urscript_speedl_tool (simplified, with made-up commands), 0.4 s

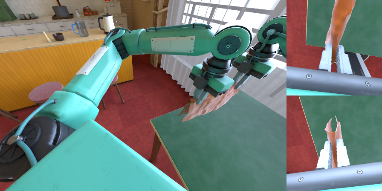R 402 294 349, 1 100 -1, 41 -1 -91, 10. L 205 294 264, 0 100 0, 41 0 -91, 10. Base. Camera 534, 0 72 70, 100 0 0

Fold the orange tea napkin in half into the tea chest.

right: speedl(in_tool([-0.004, -0.001, 0.000, 0.01, 0.03, 0.00]), a=5)
right: rq_move(242)
left: speedl(in_tool([-0.003, -0.001, 0.000, 0.00, 0.00, 0.00]), a=5)
left: rq_move(243)
set_base([0.000, 0.000, 0.000])
